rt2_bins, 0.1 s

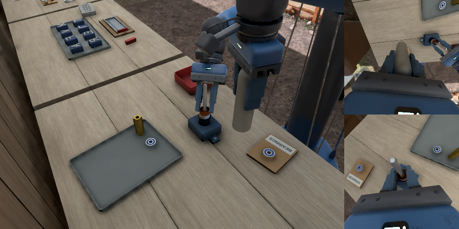R 542 -166 91, 63 31 -71, 44 -90 0, 28. L 639 -5 273, -1 -1 -100, -59 -81 1, 37. Base. Camera 1015 162 591, -53 -52 -67, -65 76 -7

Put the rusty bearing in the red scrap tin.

0 128 128 135 128 128 128 205 128 128 128 128 128 128 180 128 128 128
